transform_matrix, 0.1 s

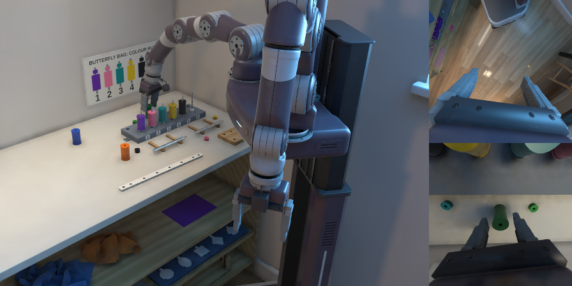R 341 -683 853, 13 -12 -98, 70 71 0, 54. L 182 402 1039, 0 -1 -100, -87 50 0, 94. Base. Camera 471 1184 1704, -19 -85 -48, -98 20 4
right matrix: -0.699 0.703 0.126 0.341 0.693 0.711 -0.119 -0.683 -0.173 0.004 -0.985 0.853; gripper: 0.054
left matrix: -0.500 -0.866 -0.005 0.182 -0.866 0.500 -0.009 0.402 0.010 0.000 -1.000 1.039; gripper: 0.094
base: 0.000 0.000 0.000

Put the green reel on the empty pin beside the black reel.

right matrix: -0.699 0.703 0.128 0.341 0.693 0.711 -0.122 -0.683 -0.177 0.003 -0.984 0.848
left matrix: -0.500 -0.866 -0.005 0.182 -0.866 0.500 -0.010 0.402 0.011 0.000 -1.000 1.039
